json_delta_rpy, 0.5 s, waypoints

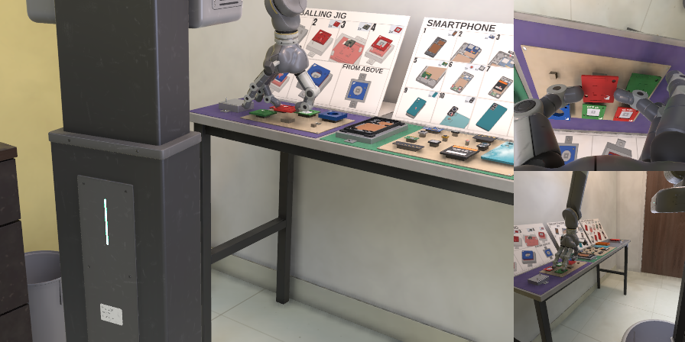R 612 0 40, 14 1 -99, 13 99 3, 45, tips 0 -36 158, 30 109 168, 0 33 160, -30 109 168. Base. Camera -1024 -674 438, 86 40 -31, 43 -90 2

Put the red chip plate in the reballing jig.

{"arm": {"position": {"x": 0.7, "y": 1.9, "z": 6.5}, "rotation": {"roll": 0.0, "pitch": 0.0, "yaw": 0.5}, "grip": 0.20, "thumb": {"thumb_x": 0.0, "thumb_y": 6.0, "thumb_z": -2.0}, "index": {"index_x": 0.0, "index_y": -12.7, "index_z": 7.0}, "middle": {"middle_x": 0.0, "middle_y": -10.0, "middle_z": -2.9}, "ring": {"ring_x": 0.0, "ring_y": -12.7, "ring_z": 7.0}}, "base": {"forward": 0.1, "left": 0.0, "turn_left": 0.0}}
